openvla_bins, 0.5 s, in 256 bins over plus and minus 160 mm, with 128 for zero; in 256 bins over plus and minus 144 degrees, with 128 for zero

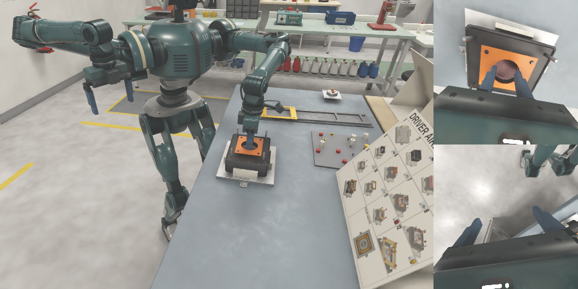R -321 -127 848, -1 83 56, 68 -41 61, 110. L 114 -4 937, -1 83 56, -21 54 -81, 38. Base. Camera 604, 1 -83 -56

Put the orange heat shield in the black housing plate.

128 128 128 128 128 128 255 128 132 131 128 128 128 95 128 128 128
